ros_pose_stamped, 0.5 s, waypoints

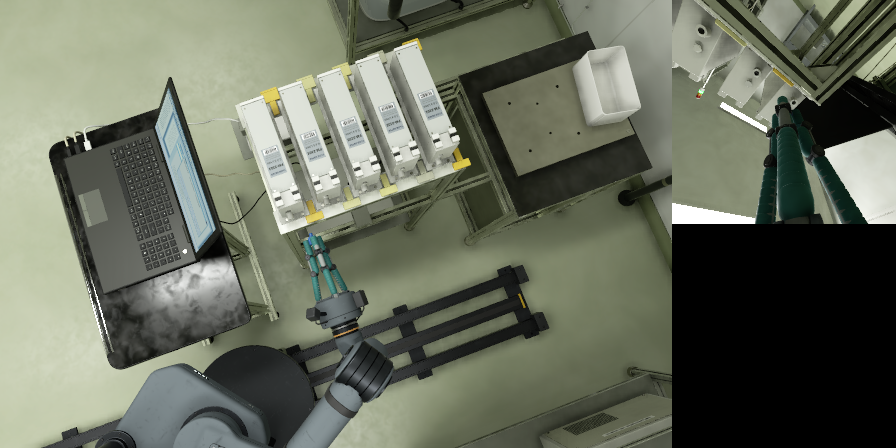R 545 44 305, 63 78 1, -9 8 -99, 19. Base. Camera 420 -89 1610, 14 8 -99, 51 -86 0
pose: {position: {x: 0.5453, y: 0.0438, z: 0.3053}, orientation: {x: -0.650, y: 0.274, z: -0.197, w: 0.681}}
gripper: {position: 0.0193}
base: {forward: 0.0000, left: 0.0000, turn_left: 0.000}

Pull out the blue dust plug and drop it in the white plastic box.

pose: {position: {x: 0.5463, y: 0.0434, z: 0.3046}, orientation: {x: -0.650, y: 0.274, z: -0.196, w: 0.681}}
gripper: {position: 0.0000}
base: {forward: 0.0690, left: -0.0556, turn_left: 0.003}
